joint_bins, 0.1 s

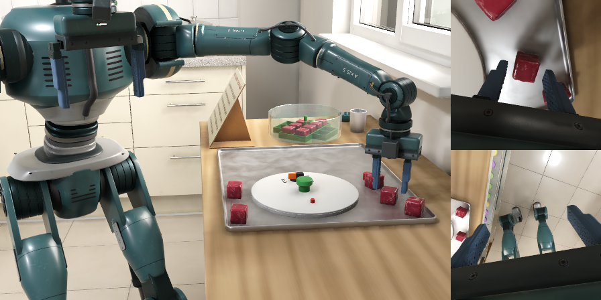R joints 119 25 -98 84 -64 98 -121, 471 -94 327, 0 0 -100, 0 -100 0, 110. L joints 91 52 -118 46 -70 71 -72, 537 524 46, 0 0 -100, 89 46 0, 50. Torso joints 372. Base. Camera 1234 -375 492, -79 52 -31, 56 83 -2

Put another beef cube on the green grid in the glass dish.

128 128 128 128 128 128 128 255 128 128 128 128 128 128 128 116 128 128 128 128
